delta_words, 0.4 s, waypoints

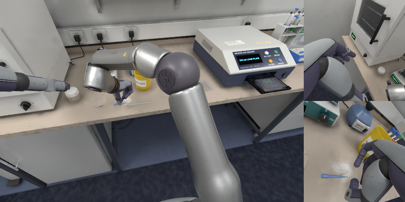R -134 506 505, 10 99 2, 33 -5 94, 8, tips 17 30 113, 25 73 114, 6 36 98, -11 30 88. L -210 156 176, 1 68 73, 99 -9 6, 106, tips 17 12 136, 28 -115 137, 6 -116 138, -18 -116 134. Camera 546, 0 72 70, 100 0 0

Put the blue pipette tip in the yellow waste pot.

R left 14 down 40 away 9 tipnear 2 ccw 7 tipright 4 open 1t500500500i500500500m500500500r500500500 L right 0 tipaway 0
